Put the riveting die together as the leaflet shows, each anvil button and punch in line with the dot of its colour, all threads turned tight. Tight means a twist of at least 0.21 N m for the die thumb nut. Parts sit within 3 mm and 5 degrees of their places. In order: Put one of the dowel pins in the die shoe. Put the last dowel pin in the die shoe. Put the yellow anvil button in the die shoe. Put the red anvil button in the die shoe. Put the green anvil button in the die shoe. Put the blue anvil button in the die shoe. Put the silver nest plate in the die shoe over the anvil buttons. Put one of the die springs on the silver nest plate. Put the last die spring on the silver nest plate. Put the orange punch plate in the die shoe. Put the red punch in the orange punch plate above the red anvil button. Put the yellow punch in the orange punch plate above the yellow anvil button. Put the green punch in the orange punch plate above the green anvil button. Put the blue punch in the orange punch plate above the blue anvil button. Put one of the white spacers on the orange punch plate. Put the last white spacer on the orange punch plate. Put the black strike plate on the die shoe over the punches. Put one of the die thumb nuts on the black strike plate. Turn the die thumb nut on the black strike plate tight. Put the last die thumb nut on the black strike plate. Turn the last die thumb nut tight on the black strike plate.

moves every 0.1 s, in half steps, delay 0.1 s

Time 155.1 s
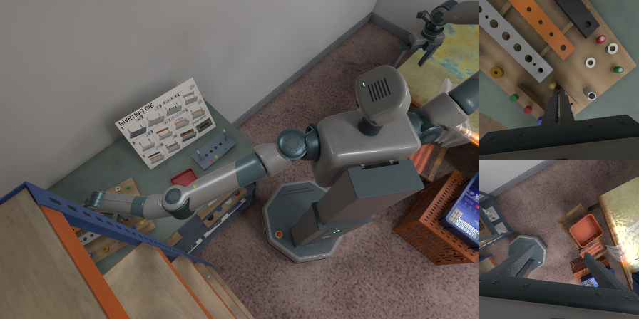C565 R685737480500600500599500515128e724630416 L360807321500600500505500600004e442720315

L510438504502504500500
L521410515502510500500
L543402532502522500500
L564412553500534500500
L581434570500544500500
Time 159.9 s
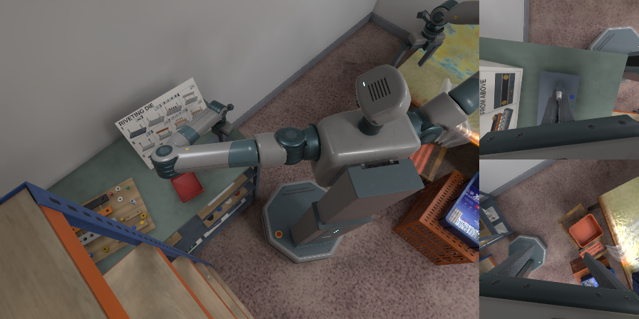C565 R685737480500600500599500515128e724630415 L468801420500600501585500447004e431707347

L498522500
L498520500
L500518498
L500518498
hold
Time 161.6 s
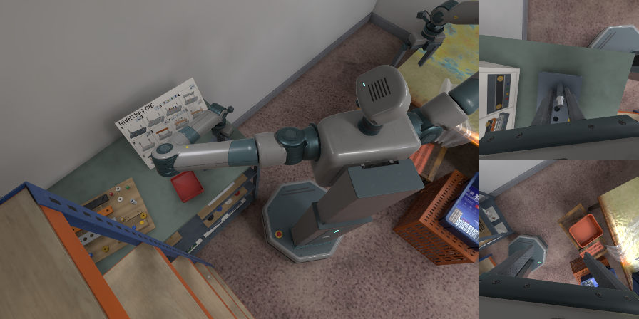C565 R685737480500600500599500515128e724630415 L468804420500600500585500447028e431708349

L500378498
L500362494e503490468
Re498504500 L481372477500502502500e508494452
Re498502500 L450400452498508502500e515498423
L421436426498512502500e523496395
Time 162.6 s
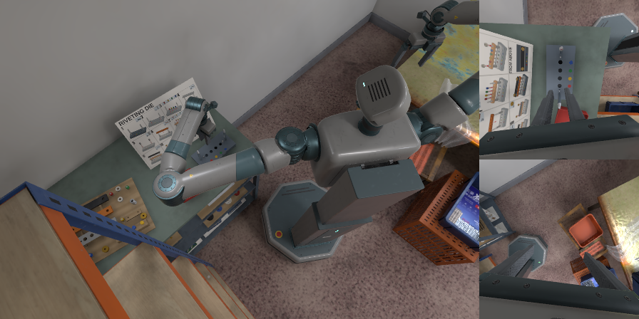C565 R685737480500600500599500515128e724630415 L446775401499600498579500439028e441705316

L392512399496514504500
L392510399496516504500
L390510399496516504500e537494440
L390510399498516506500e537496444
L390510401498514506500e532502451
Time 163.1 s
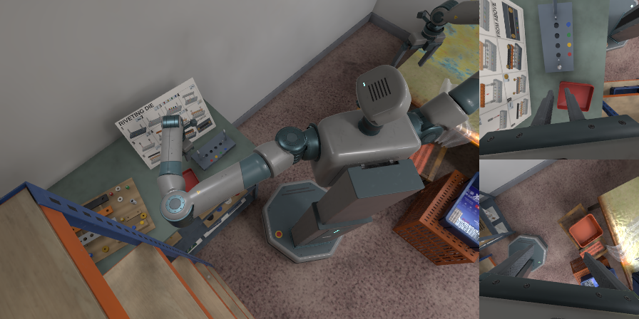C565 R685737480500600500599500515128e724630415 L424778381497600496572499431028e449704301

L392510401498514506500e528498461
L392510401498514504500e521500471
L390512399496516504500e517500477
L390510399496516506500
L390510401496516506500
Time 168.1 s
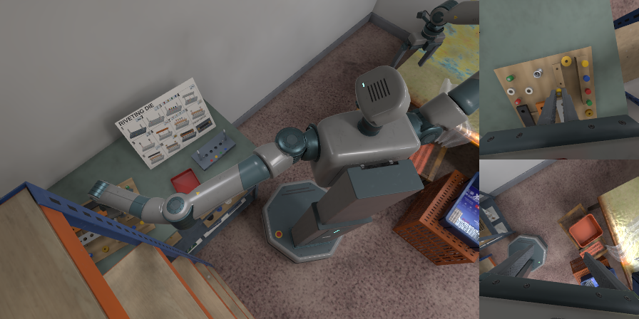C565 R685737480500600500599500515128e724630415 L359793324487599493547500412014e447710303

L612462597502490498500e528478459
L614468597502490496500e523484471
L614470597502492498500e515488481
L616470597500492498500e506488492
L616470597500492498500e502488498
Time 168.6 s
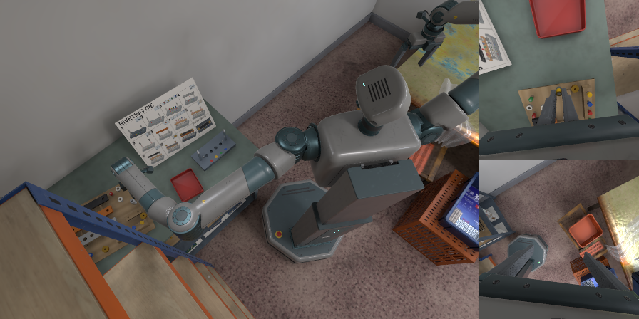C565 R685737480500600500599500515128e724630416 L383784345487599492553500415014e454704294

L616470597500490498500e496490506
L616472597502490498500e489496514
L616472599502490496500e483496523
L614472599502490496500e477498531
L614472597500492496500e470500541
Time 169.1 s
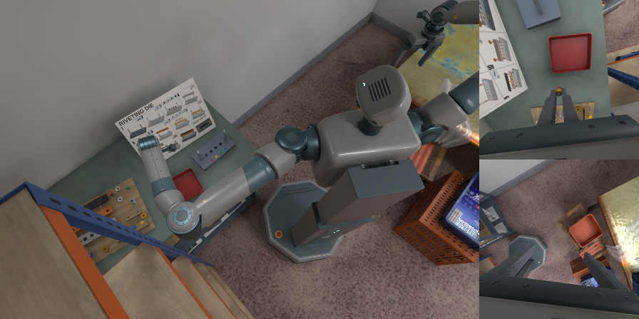C565 R685737480500600500599500515128e724630416 L403779362488599491558500419014e453702295

L614470597500492498500e466500549
L616470597500492498500e461502556
L616470597500490498500e455506572
L616470599500490498500e452506580
L614474599500490498500e448510596
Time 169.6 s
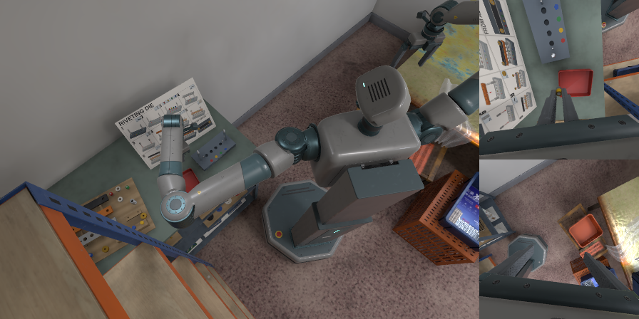C565 R685737480500600500599500515128e724630415 L426773382489599491563500422014e446702305

L614482599500490498500
L608500593500492498500
L595528580500492498500
L574562557
L545590534
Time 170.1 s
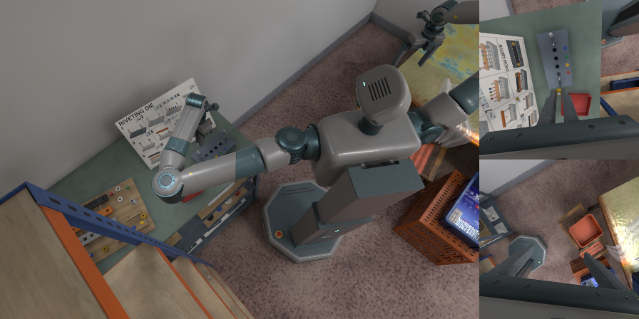C565 R685737480500600500599500515128e724630416 L447772402490599490568499426014e437703326

L521606513
L506614502
L502604498
L500584498
L502556500
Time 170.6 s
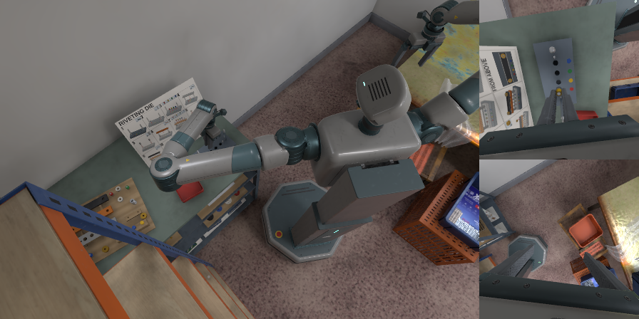C565 R685737480500600500599500515128e724630415 L453792406491599489569498428014e434704335

L502530498
hold
hold
hold
hold
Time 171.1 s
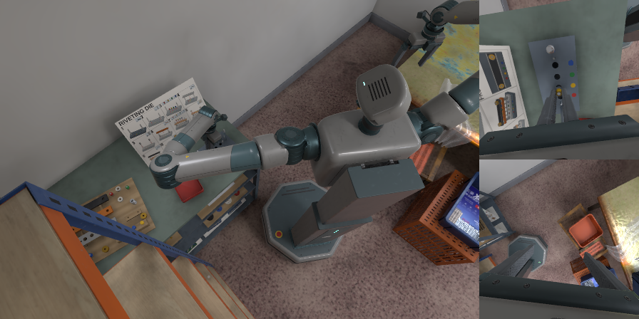C565 R685737480500600500599500515128e724630415 L453800406491599490569499427014e433704337

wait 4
L502506498502500502500
L502516498
L502522498
L500522498
L500520498
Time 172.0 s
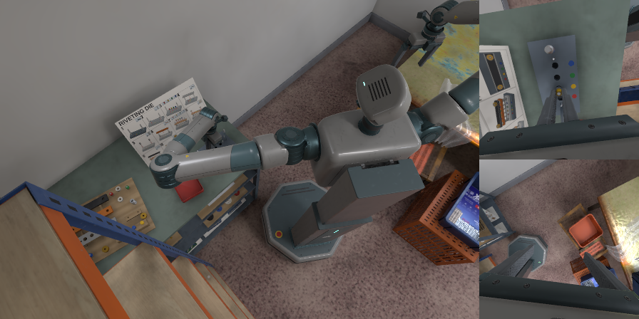C565 R685737480500600500599500515128e724630415 L453802406490599490569500427014e433704338

L502520498
hold
hold
hold
hold
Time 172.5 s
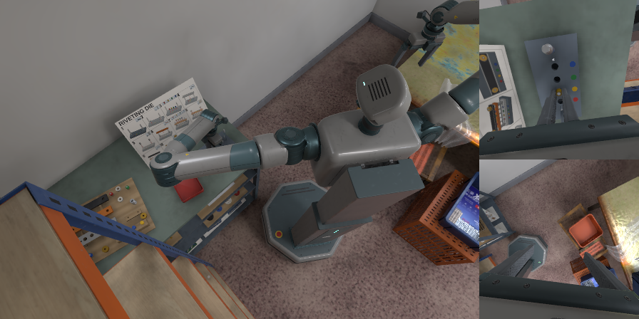C565 R685737480500600500599500515128e724630415 L453806406490599490569500427014e433705339

hold
L500500498500500500514
hold
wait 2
L502486498e500504496
L502466498e501502486
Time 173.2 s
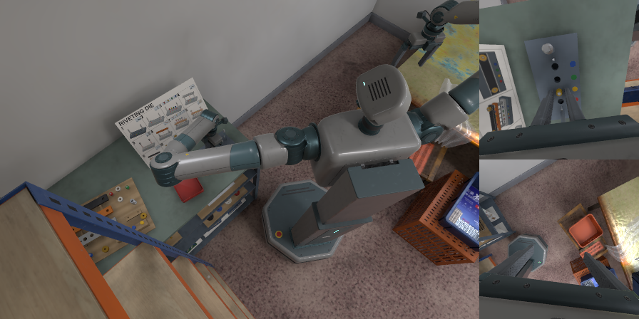C565 R685737480500600500599500515128e724630415 L453806406490599490569500427028e433705339

L502434500e505498478
L502400498e507494468
L502376498e507496466
L502366496
L502378498
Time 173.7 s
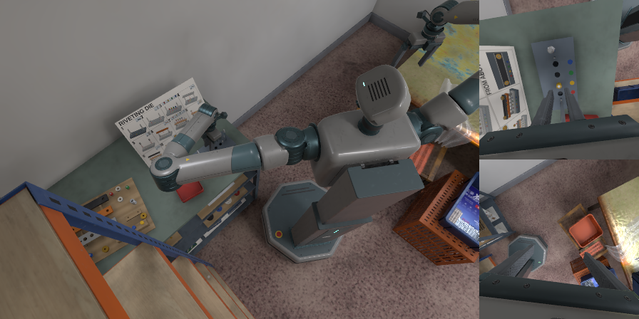C565 R685737480500600500599500515128e724630415 L453790406490599491569500427028e434704333

L502402496
L502434498
L502462498
hold
L500494498
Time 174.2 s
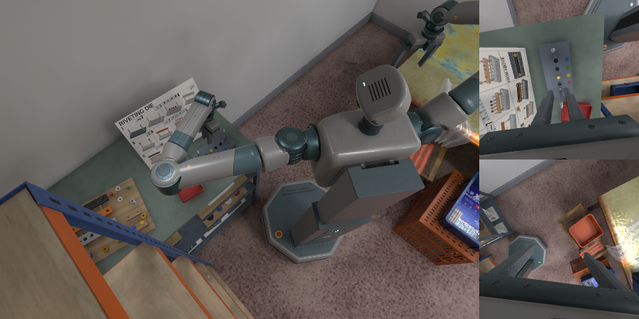C565 R685737480500600500599500515128e724630415 L453774406490599491569500427028e435704331

hold
hold
hold
L502498498 B499501499
B495505496
B486513491
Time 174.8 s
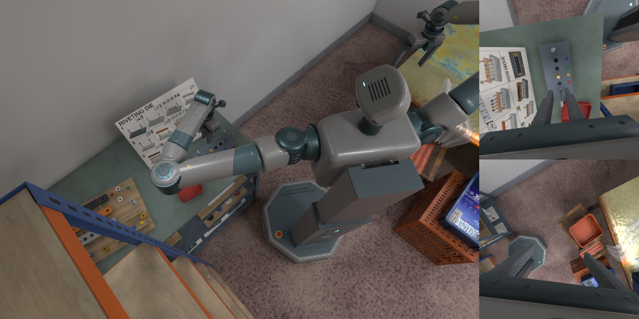C565 R685737479500600500599500515128e723630414 L453773406490599490568500427028e434704331

B476523484
B467533478
B460540474
B455545472
B454546470
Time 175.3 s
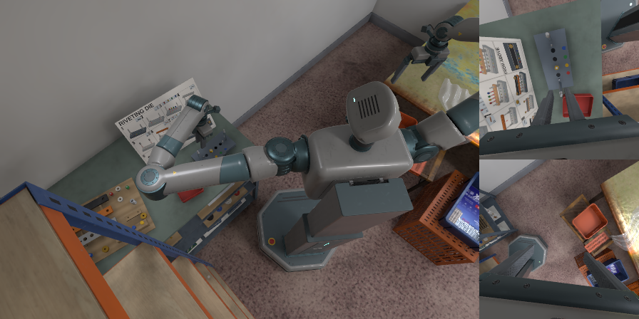C565 R680737452500600500600500507128e713630384 L443773397489599491563500422028e418704324

B456545470
B459541472
B464536476
B472528481
B481519487
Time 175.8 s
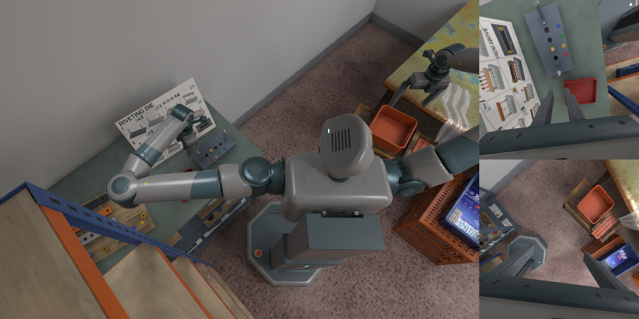C565 R672737424500600500600500498128e701630356 L430774390489599492556500417028e402704320

hold
hold
hold
hold
hold
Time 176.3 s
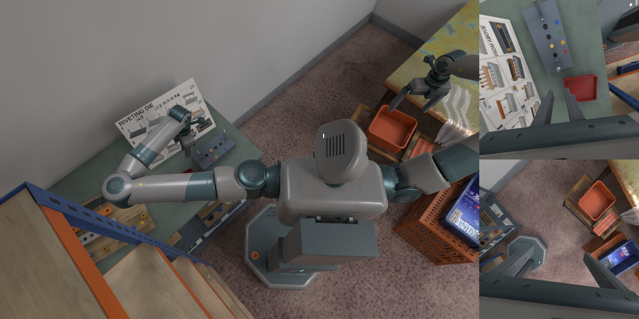C565 R671738420500600500600500497128e697630349 L430773390488599492554500416028e397704320

hold
hold
hold
hold
hold
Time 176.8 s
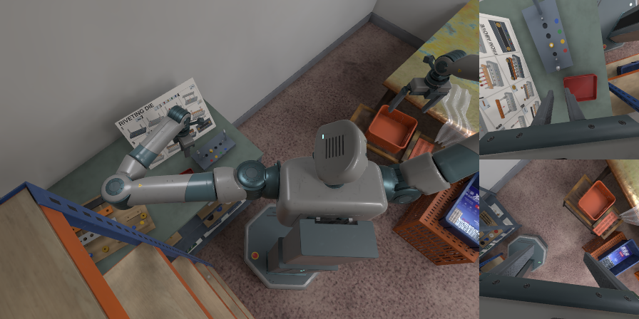C565 R670737419500600500600500497128e697630348 L429774389488599492554500416028e397704319

hold
hold
L486486498
L467474499
L433470499502498498500
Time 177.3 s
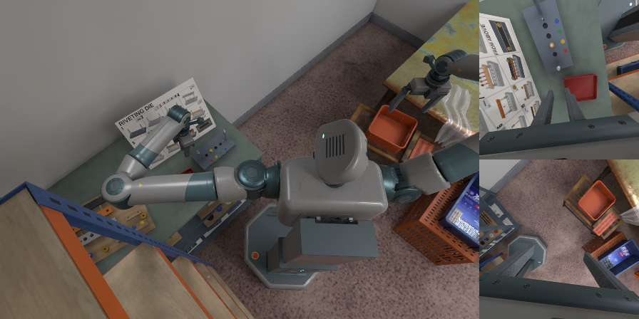C565 R671737419500600500600500497128e697630348 L428773389488599492554500416028e397704319

L400478496
L374492492503498495500e508498442
L360506484503498495500e510498442
L355516478503496495500e509502450
L357522472504496497500e510500454
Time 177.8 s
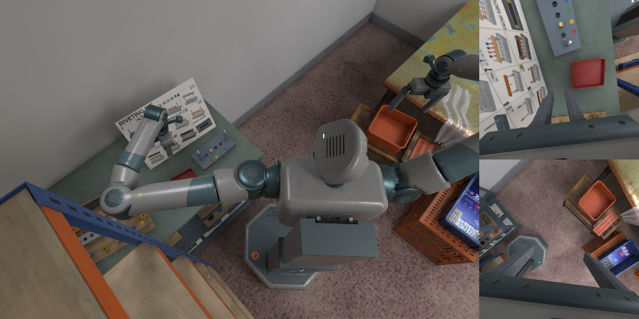C565 R671737419500600500600500497128e697630348 L403771388492600494556499417028e399703308

L358524466504496499500e508502460
L361526457504498499500e509502462
L362524451504498497500e508504469
L366526442504498497500
L370526436504496497500
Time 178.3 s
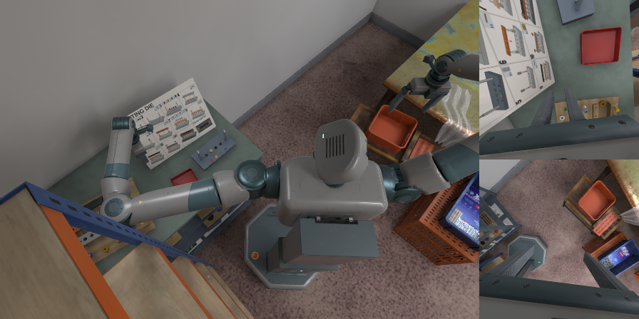C565 R671737419500600500600500497128e697630348 L375776380496600496557499418028e401704301

L373526429504496499500
L376526423504498499500
L379526416504498499500e501512490
L384530409504498497500
L392534406504496497500
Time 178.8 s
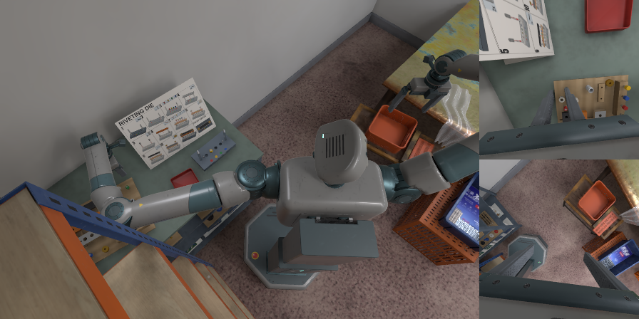C565 R671737419500600500600500497128e697630348 L352781367498600498559500419028e401704298

L402542407
L413548413502498500500
L436550432
L459544455
L480530477500500502500
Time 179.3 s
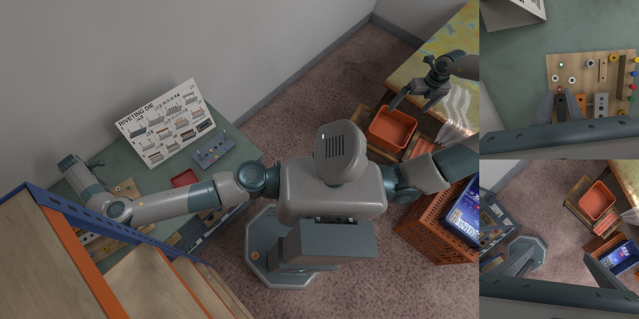C565 R670737419500600500600500497128e697630348 L334791350501600500560500420028e401707300

L492514489
hold
hold
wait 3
L504516499
L507534503500498500500
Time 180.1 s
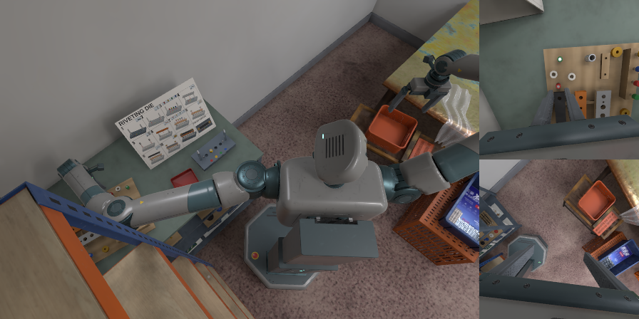C565 R670737419500600500600500497128e697630349 L332794348500600500560500420028e401708301

L507554505
L507562507
L505556503
L504544501
L502526500
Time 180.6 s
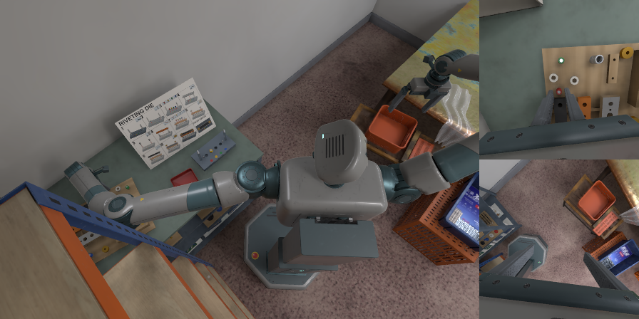C565 R670737419500600500600500497128e697630349 L333805349500600500561500421028e400711304

hold
hold
hold
hold
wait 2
L502496498500500500471
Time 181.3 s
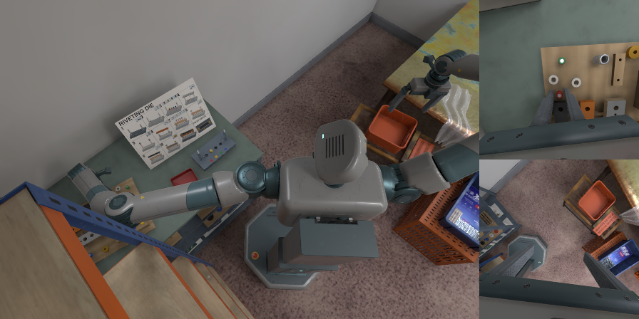C565 R670737419500600500600500497128e697630348 L333807349500600500561500421028e400712305

hold
hold
hold
L504486497
L504468497
L517444508
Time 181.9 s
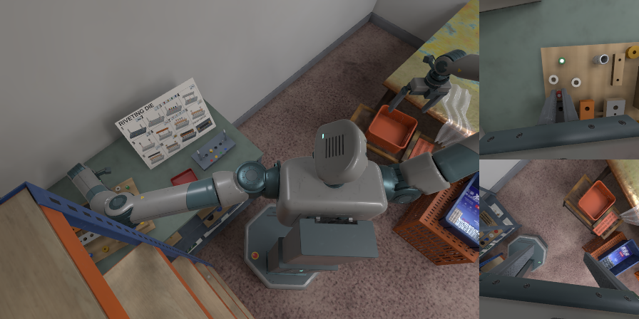C565 R670737419500600500600500497128e697630348 L333807349500600500561500421014e400711305

L540426527502498500500e507480467
L570420549502496500500e508480460
L592428564
L607440572500494498500
L616450574500494498500
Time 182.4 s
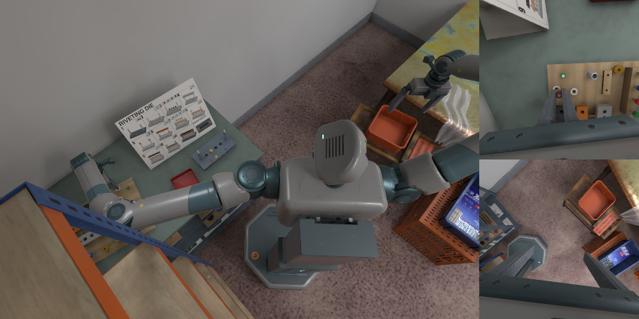C565 R671737419500600500600500497128e697630349 L344793357499600500562501422014e402708298

L624460575500494498500
L626464575e500494498
L629466570500496498500e499498504
L631464568502496498500e498500512
L633466566502494498500e495498519
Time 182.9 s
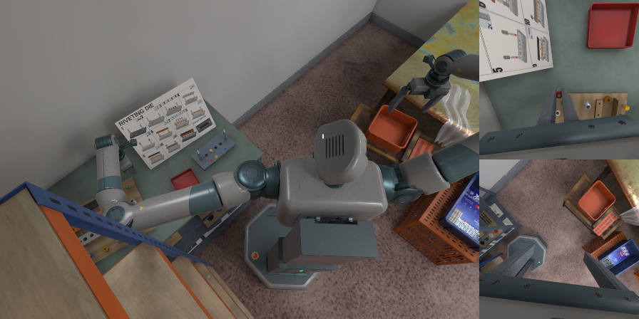C565 R670737419500600500600500497128e697630348 L368785372499600500565500424014e402705295

L634466564e492502527
L636466559500496498500
L636464559
L637466555499496496500
L639466553
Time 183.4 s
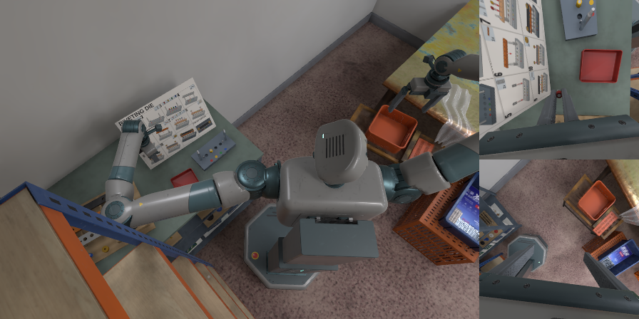C565 R671737419500600500600500497128e697630349 L397778386499600500567501426014e400704301

L640466547e484506561
L642466544e488508568
L641466540500498498500
L643470540
L641478536
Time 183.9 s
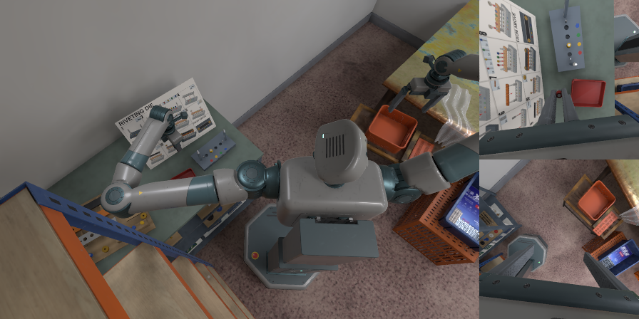C565 R671737419500600500600500497128e697630348 L425772396500600500569500427014e398705315

L638490531
L617504524
L587518516
L552522509
L527516502
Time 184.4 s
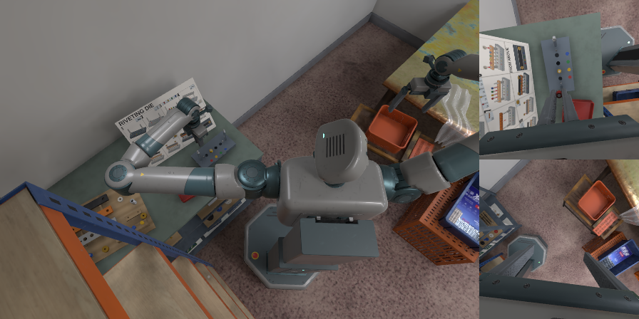C565 R671737419500600500600500497128e697630348 L447773401500600500569500427014e397705332

hold
hold
hold
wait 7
L499498496
hold
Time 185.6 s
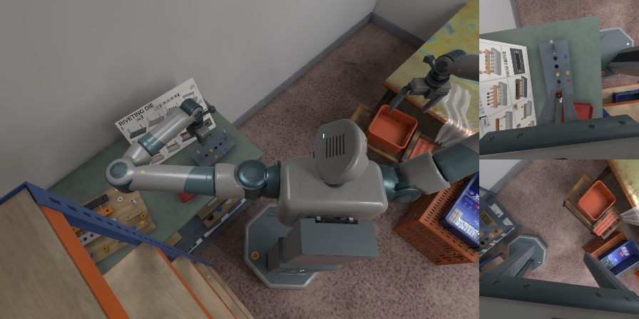C565 R671737419500600500600500497128e697630348 L448774401501600500569499427014e397705333

hold
hold
hold
L500518498
L500540498500500502500
L500570498
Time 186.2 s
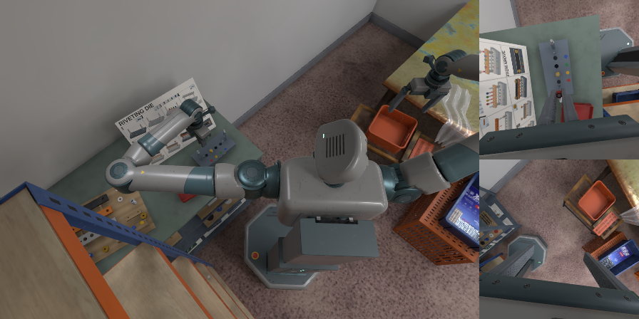C565 R671737419500600500600500497128e697630348 L448775401501600500569499427014e397705333

L500590498
L500604498
L500604498502500500500
L502588498
L502566498
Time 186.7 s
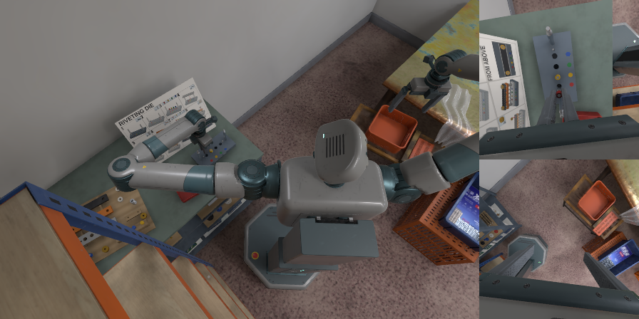C565 R671737419500600500600500497128e697630348 L447796401500600500569500427014e397707336

L502540498
hold
hold
hold
hold
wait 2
